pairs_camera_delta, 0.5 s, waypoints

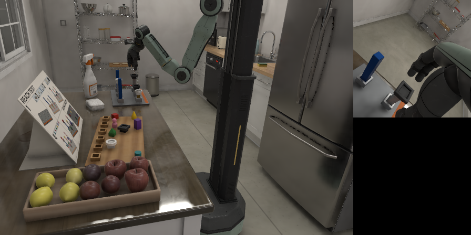R -286 -340 1690, -6 90 42, -44 -40 80, 70, tips 20 11 149, 31 100 150, 8 100 150, -13 48 77. Base. Camera 1462, 4 -92 -39

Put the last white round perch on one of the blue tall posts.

position x=+11 y=+26 z=-137 rotation rx=+1.2 ry=-28.3 rz=-12.4 grip=+2 thumb thumb_x=+0 thumb_y=+0 thumb_z=+0 index index_x=+0 index_y=+2 index_z=+0 middle middle_x=+0 middle_y=+1 middle_z=+0 ring ring_x=+0 ring_y=+0 ring_z=+3 | base forward=+0 left=+0 turn_left=+0.0
